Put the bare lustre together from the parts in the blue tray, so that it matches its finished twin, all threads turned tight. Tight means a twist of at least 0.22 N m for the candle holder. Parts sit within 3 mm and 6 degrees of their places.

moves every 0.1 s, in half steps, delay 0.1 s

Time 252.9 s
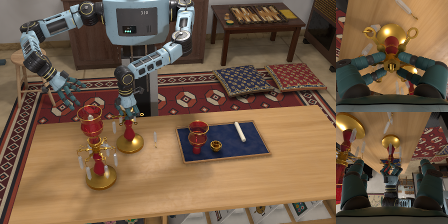C539 R402716538564576501498500600112t519434631i519566631m481566631r481434631e341678609 L455744536500600499562499422021t519518609i519481608m481481609r481518608e515676581

Rt500512500i500488500m500488500r500512500 L502496502498500498500
Ri500488500 L502490502496500496500
Rt500510500i500489500m500489500r500511500 L502480502
Rt500510499i500489499m500490499r500511499 L502470502498500496500
Rt500510499i500489499m500489500r500511500 L502462502
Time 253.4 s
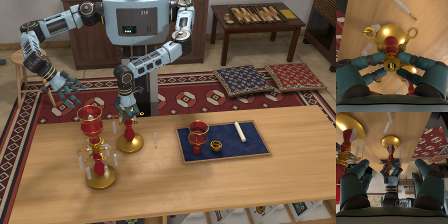C539 R402716537564576501498500600093t519446632i519555631m481555632r481445631e341678609 L455742536502600498562497422021t519518609i519481609m481481609r481518608e515675581

Rt500511494i500489494m500489495r500511494 L502458504
Rt500513486i500487486m500488488r500513487 L502448504
Rt500516483i500483483m500483482r500517482 L502440504
Rt500513486i500486485m500486484r500514485 L502430502
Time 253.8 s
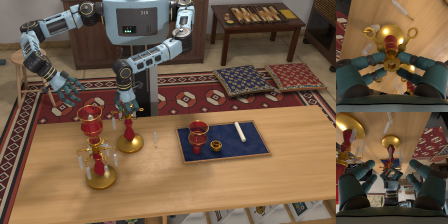C539 R402716537564576501498500600065t519460625i519541626m481542627r481459627e341677609 L455736536503600498562496422021t519518609i519481609m481481609r481518608e516671581

Rt500509490i500490489m500489488r500510489 L502420502
Rt500508495i500492494m500492493r500508494 L502412502
Rt500505497i500492496m500492496r500508496 L502406504500498500500
Ri500497498m500498498r500502498 L506402504500494500500
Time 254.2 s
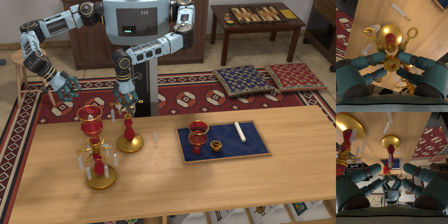C539 R402716538564576501498500600035t519475610i519526611m481526611r481474611e341677609 L455724536503600498562496422021t519518609i519481609m481481609r481518608e517666581

Rt500503500i500496499m500497499r500503499 L512404506500490500500
Rt500502500i500498499m500497499r500503499 L534414513500484500500
Rt500504498i500494497m500493497r500507497 L553430522500478500500
Rt500502499i500497499m500497499r500503499 L575454529500474500500
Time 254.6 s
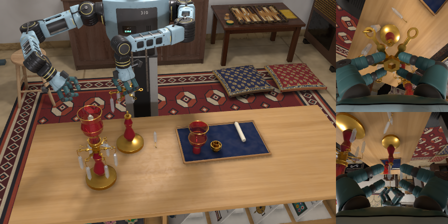C539 R402716538564576501498500600025t519479609i519521609m481522609r481478609e341678609 L456709536503600497566496425021t519518609i519481608m481481609r481518608e519658581

Rt500500501i500500501m500500501r500500501 L589476533502474500500
Rt500499501r500498501 L595494535502474500500
L597508537502474500500
L597516537502474500500
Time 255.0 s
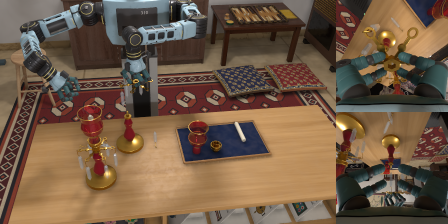C539 R402716538564576501498500600022t519481609i519519609m481519609r481481609e341678609 L469703540503600497575496434021t519518609i519481608m481481609r481518608e532656582

R504502504 L597524537502474500500
R522506511500502496500 L597526537502474500500
R543510518500502490500 L597530537502474500500
R575516529499504482500 L597530535502474500500
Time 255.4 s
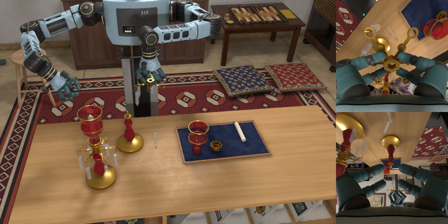C539 R403716538565576501498500600023t519480609i519519609m481520609r481480609e341678609 L483705546503600498584496446021t519518609i519481609m481481609r481518608e548657587

R601522538497506476500 L595532535502474500500
R619528544495508470500 L595534537502474500500
R628530550495510468500 L595534537502474500500e570506554
R632532555497510466500 L595532535502474498500
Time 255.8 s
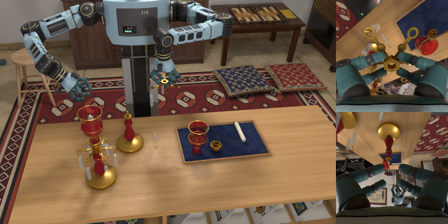C539 R417719542573569499501501600023t519480609i519520609m481520609r481480609e341679611 L498710551503600498591497458021t519518609i519481609m481481609r481518608e561660594

R634532557497510466500 L593530535502474498500
R634532557497508464500 L589528533502474500500
R634532555495508464500 L583526533502476500500
R634532555495508464500 L575524531502478500500
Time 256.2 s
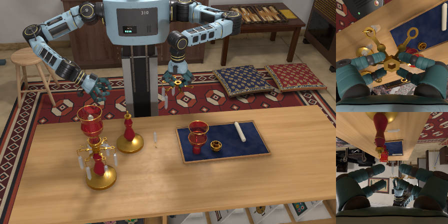C539 R438724550584555494506502600023t519480609i519520609m481520609r481480609e342685611 L513715556503600499596497472021t519518609i519481609m481481609r481518608e572662604

R634532555497510466500e539564483 L569520528500482498500
R634532555497510466500e547570482 L561516524500484498500
R634532555497508466500e559578482 L553512522500486500500
R634532551495508464500 L545510520500486500500
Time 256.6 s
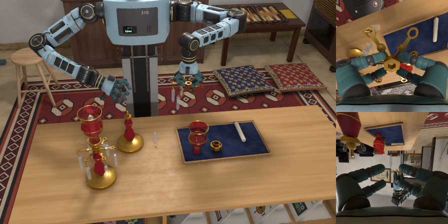C539 R459728558592538489511502599023t519480609i519520609m481520609r481480609e348695609 L524718561503600500598497482021t519518609i519481609m481481609r481518608e579663613

R636530547495508464500 L539508515500488500500
R639530541497508466500 L532506513
R639528535497508466500 L526504511502494500500
R635524525497508468500
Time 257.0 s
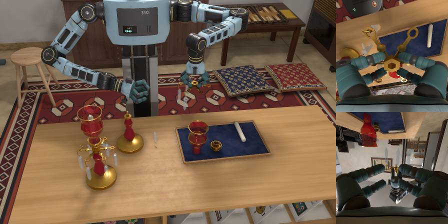C539 R481732565597519485515502599023t519480609i519520609m481520609r481480609e361711609 L531720563503600500599497489021t519518609i519481609m481481609r481518608e582664619

R628520512497508470500
R606514504499506478500 L502500504500498498500
R582510497
R550506496 L498500502
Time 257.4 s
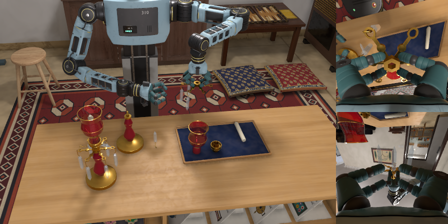C539 R502735568598502482518500598023t519480609i519520609m481520609r481480609e382727617 L534720564503600501600497491021t519518609i519481609m481481609r481518608e583664620

L496500500500500500500t500490493i500513491m500512494r500489493
hold
hold
hold
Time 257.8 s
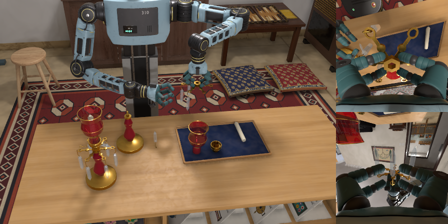C539 R509735567598500481519499598023t519480609i519520609m481520609r481480609e389729617 L534720564504600501600496491021t519518609i519481608m481481609r481518609e583664620

hold
hold
hold
R494504500 L496500502
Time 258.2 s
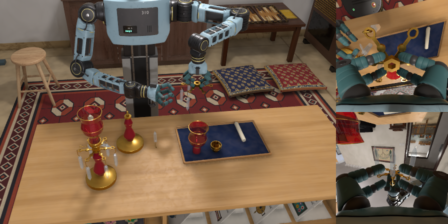C539 R509735567598501481519500598023t519480609i519520609m481520609r481480609e389729616 L534720564504600501600496491021t519518609i519481608m481481609r481518609e583664620

R492504498 L494500502
hold
hold
hold
